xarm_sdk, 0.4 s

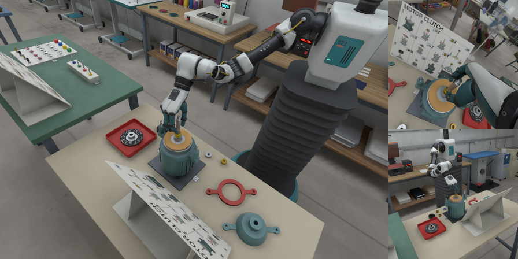R 565 -436 250, 5 19 -98, 98 -20 1, 30, tips 16 24 124, 24 69 126, 7 69 125, -10 40 61, -22 40 55. Base. Camera 1012 -172 770, -64 -28 -71, -48 87 8
arm.set_servo_cartesian([564.9, -436.3, 250.4, 179.3, -11.3, 78.5])
arm.set_gripper_position(265)
arm.move_thumb(15.7, 24.0, 124.2)
arm.move_index(23.9, 68.8, 125.6)
arm.move_middle(6.5, 68.8, 124.6)
arm.move_ring(-10.2, 40.4, 61.2)
arm.move_little(-22.0, 40.0, 55.4)
base.move(0.0, 0.0, 0.0)

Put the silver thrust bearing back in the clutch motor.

arm.set_servo_cartesian([540.2, -482.8, 275.0, 179.5, -9.3, 70.9])
arm.set_gripper_position(360)
arm.move_thumb(14.7, 19.0, 124.2)
arm.move_index(23.9, 74.8, 125.6)
arm.move_middle(6.5, 74.8, 125.6)
arm.move_ring(-10.1, 40.5, 64.2)
arm.move_little(-21.0, 39.0, 59.4)
base.move(0.0, -0.1, 0.0)
